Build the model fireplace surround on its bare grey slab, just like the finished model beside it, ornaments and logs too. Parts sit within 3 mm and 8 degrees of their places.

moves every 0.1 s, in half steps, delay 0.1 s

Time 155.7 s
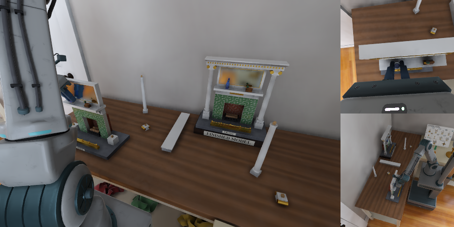C532 R392582408516591537592500461014e440486334

hold
R500502500
hold
hold
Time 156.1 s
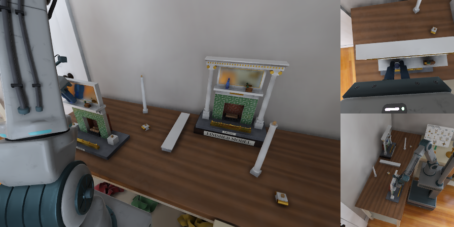C532 R393584408516591537592500461014e440486334

R500498500500500500510
hold
hold
hold
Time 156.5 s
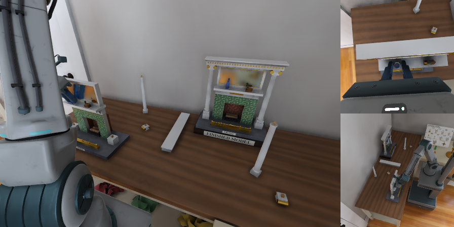C532 R393584408516591537592500461024e440486334

R500496500
R500480500
R502458499
R502430499
R502412499
